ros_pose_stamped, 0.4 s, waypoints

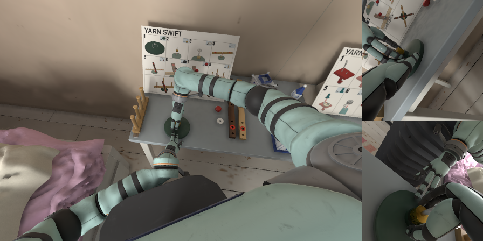R 433 -139 41, 1 1 -100, -78 62 0, 37, tips 13 15 104, 18 64 105, 4 64 105. L 323 -70 0, 9 11 -99, -86 50 -2, 25, tips 46 -87 63, 23 -121 81, 4 -129 84. Base. Camera 111 -17 671, 45 -20 -87, -33 -94 4
right_pose: {position: {x: 0.4329, y: -0.1390, z: 0.0411}, orientation: {x: -0.435, y: 0.900, z: 0.002, w: 0.004}}
right_gripper: {position: 0.0368}
right_thumb: {thumb_x: 0.0130, thumb_y: 0.0146, thumb_z: 0.1042}
right_index: {index_x: 0.0177, index_y: 0.0638, index_z: 0.1048}
right_middle: {middle_x: 0.0036, middle_y: 0.0642, middle_z: 0.1051}
left_pose: {position: {x: 0.3232, y: -0.0699, z: 0.0003}, orientation: {x: -0.497, y: 0.865, z: 0.025, w: 0.067}}
left_gripper: {position: 0.0251}
left_thumb: {thumb_x: 0.0461, thumb_y: -0.0875, thumb_z: 0.0627}
left_index: {index_x: 0.0227, index_y: -0.1210, index_z: 0.0809}
left_middle: {middle_x: 0.0037, middle_y: -0.1293, middle_z: 0.0845}
base: {forward: 0.0000, left: 0.0000, turn_left: 0.000}

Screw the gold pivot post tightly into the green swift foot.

right_pose: {position: {x: 0.4343, y: -0.1379, z: 0.0414}, orientation: {x: -0.746, y: 0.666, z: 0.001, w: -0.002}}
right_gripper: {position: 0.0338}
right_thumb: {thumb_x: 0.0130, thumb_y: 0.0186, thumb_z: 0.1042}
right_index: {index_x: 0.0177, index_y: 0.0623, index_z: 0.1048}
right_middle: {middle_x: 0.0037, middle_y: 0.0639, middle_z: 0.1051}
left_pose: {position: {x: 0.3225, y: -0.0689, z: -0.0031}, orientation: {x: -0.497, y: 0.865, z: 0.036, w: 0.060}}
left_gripper: {position: 0.0221}
left_index: {index_x: 0.0222, index_y: -0.1199, index_z: 0.0811}
left_middle: {middle_x: 0.0058, middle_y: -0.1227, middle_z: 0.0920}
base: {forward: 0.0001, left: 0.0001, turn_left: 0.000}
